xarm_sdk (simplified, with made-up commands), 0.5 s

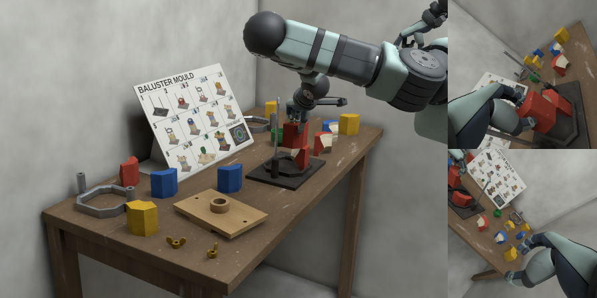R 439 -290 321, 0 0 -100, 94 34 0, 43, tips 13 11 104, 20 67 105, 5 67 105, -8 34 55. L 467 131 160, 20 -8 -98, -91 36 -21, 24, tips 13 -20 104, 19 -57 105, 5 -57 105, -8 -36 47. Base. Camera -493 1042 598, 77 -53 -36, -56 -83 0
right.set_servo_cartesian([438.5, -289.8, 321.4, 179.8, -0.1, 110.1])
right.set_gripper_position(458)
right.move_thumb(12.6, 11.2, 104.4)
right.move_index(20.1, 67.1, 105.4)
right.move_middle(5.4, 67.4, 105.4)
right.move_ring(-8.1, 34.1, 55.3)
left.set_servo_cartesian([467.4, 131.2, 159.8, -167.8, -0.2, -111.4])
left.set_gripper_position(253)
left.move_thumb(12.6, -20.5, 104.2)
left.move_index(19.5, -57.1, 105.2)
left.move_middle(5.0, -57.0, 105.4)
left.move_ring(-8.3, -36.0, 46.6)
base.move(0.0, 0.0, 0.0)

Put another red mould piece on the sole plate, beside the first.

right.set_servo_cartesian([438.4, -289.9, 321.4, 179.8, -0.1, 110.1])
right.set_gripper_position(459)
right.move_thumb(12.6, 11.3, 104.5)
right.move_index(20.1, 67.2, 105.4)
right.move_middle(5.4, 67.7, 105.5)
right.move_ring(-8.1, 33.5, 54.7)
left.set_servo_cartesian([469.9, 132.2, 142.9, -166.9, -0.4, -112.9])
left.set_gripper_position(90)
left.move_thumb(14.7, -44.4, 96.2)
left.move_index(18.4, -45.5, 101.7)
left.move_middle(5.0, -44.9, 100.3)
left.move_ring(-8.3, -35.9, 46.9)
